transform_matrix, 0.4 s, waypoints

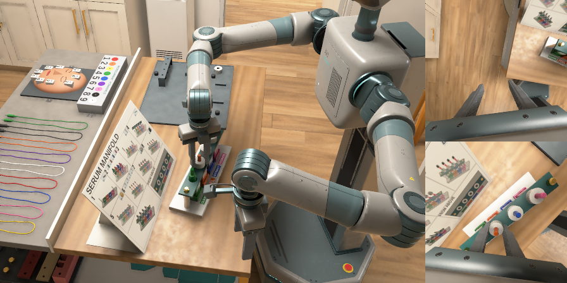R 590 90 123, 1 1 -100, -98 -19 -1, 36. L 554 520 277, 0 0 -100, 0 -100 0, 71. Base. Camera 754 1086 1181, -15 -71 -69, -98 19 2
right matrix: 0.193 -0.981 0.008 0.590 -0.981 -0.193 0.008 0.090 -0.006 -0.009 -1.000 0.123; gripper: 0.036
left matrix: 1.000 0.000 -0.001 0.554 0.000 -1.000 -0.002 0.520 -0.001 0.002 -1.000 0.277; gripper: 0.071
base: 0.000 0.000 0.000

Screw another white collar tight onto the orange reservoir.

right matrix: -0.641 -0.768 0.006 0.590 -0.768 0.641 -0.003 0.089 -0.001 -0.007 -1.000 0.122; gripper: 0.030
left matrix: 1.000 0.000 -0.001 0.554 0.000 -1.000 -0.001 0.520 -0.001 0.001 -1.000 0.277
